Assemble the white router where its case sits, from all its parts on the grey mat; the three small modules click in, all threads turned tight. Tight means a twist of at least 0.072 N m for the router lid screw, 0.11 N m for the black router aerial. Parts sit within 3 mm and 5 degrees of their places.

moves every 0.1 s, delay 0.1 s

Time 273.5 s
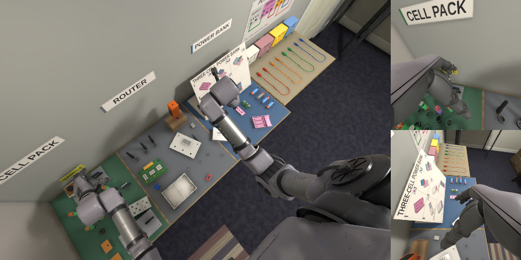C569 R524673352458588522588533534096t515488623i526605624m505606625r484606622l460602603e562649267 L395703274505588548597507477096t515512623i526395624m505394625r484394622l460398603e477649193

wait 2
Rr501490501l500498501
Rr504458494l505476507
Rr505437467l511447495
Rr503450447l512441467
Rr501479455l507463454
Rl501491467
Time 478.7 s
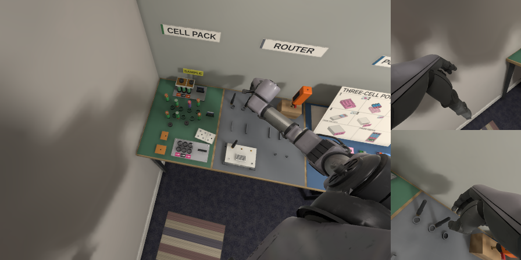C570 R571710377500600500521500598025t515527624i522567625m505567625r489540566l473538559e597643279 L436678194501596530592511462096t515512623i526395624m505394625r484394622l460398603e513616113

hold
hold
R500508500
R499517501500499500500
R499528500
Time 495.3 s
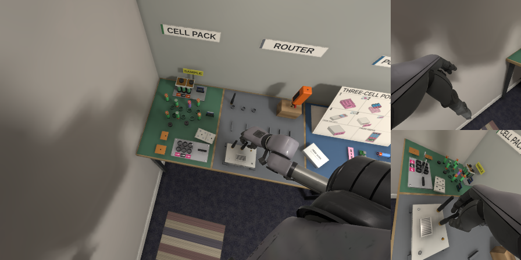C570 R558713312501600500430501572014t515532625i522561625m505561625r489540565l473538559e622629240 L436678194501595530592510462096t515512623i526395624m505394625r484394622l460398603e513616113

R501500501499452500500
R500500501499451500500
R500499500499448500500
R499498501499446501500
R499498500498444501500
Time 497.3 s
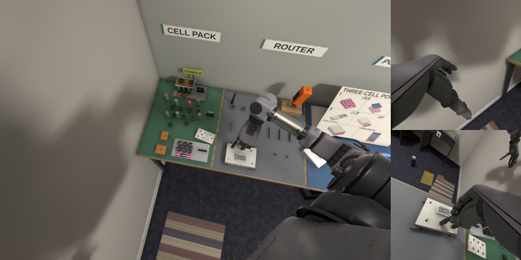C570 R558713313500600500449500414002t515539625i521556625m505556625r489540562l473538556e611636275 L436678194501595530592510462096t515512623i526395624m505394625r484394622l460398603e513616113

R500500499500558501500t502513495i499493498m500493497r500500497l500500498
R500500499500558501500r500501497l500501498
R500500499501556501500l500501498
R499500499501553501500r500501498l500501498
R499500499501550501500
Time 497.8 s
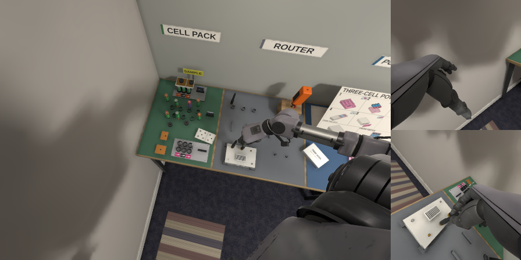C570 R558713312501600499400501495002t515539624i521556625m505555625r488541558l473539553e629619269 L436678194501595530592510462096t515512623i526395624m505394625r484394622l460398603e513616113

R499500499501548501500
R499500499501548500500r500501499l500501499
R499500499501549500500
R498500501501553500500
R498500501501557499500
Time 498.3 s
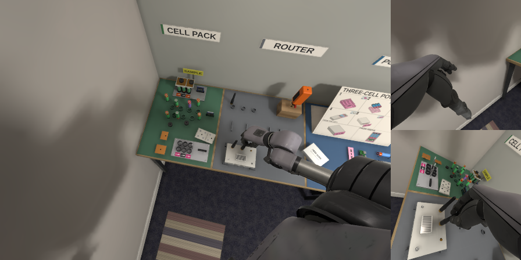C570 R558713312500600499432501573002t515539624i521556625m505555625r488542556l472540551e623629240 L436678194501596530592511462096t515512623i526395624m505394625r484394622l460398603e513616113

R499500501501559499500
R499500501501559499500
R500500501501559499500
R499500500500561499500
R500500500500560499500
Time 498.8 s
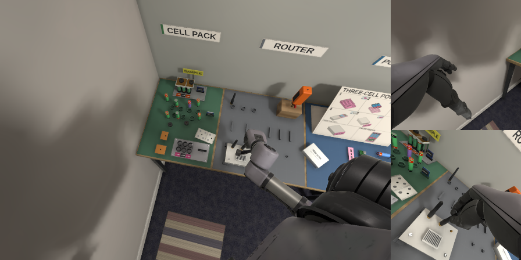C570 R557713312499600500526501597002t515539624i521556625m505555625r488542556l472540551e596645223 L436678194501596529592511462096t515512623i526395624m505394625r484394622l460398603e513616113

R500500501500560499500
R500500501500560499500
R500500500499557499500t501510497i500495498m500495498
R500500500499547499500t500503499i500498499m500498499
R500500500499532499500t500499500i500501500m500501500
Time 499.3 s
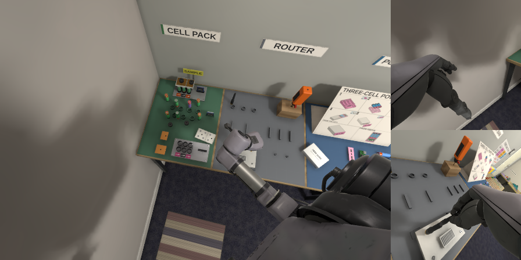C570 R557713313499600501596501527002t515538624i521555625m505555625r488542556l472540551e574655235 L436678194501596530592511462096t515512623i526395624m505394625r484394622l460398603e513616113

R500500499499508499500
R500500499499485499500i500501500m500501500
R500500499499463500500t500499500i500501500m500501500
R500500499500449500500t500497500i500503500m500503500
R501500499500442500500t500495500i500505500m500505500r500499503l500499502
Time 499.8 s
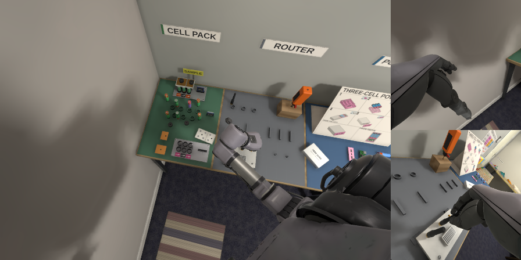C570 R557713313500600500597501525006t515536625i521557625m505557625r488542556l472540551e573655236 L436678194501596530592511462096t515512623i526395624m505394625r484394622l460398603e513616113

R500500499501441500500r500499505l500499504
R500499500501440500500t501498500i500502500m500502500r500499505l500499504
R500499499501440501500r500499506l500499505
R501499499500441501500r500499505l500499504
R501499499500441501500r500499504l500499503
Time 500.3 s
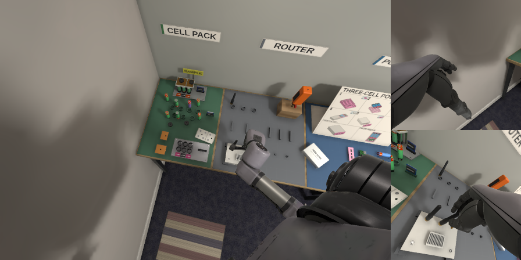C570 R557713312501600499528501596015t515532625i522562625m505562625r489541562l473538556e595646223 L436678194501596530592510462096t515512623i526395624m505394625r484394622l460398603e513616113

R500499500500440501500
R500499500500442501500l500500501
R500499500500444501500
R501499500500448502500
R500499501500451502500
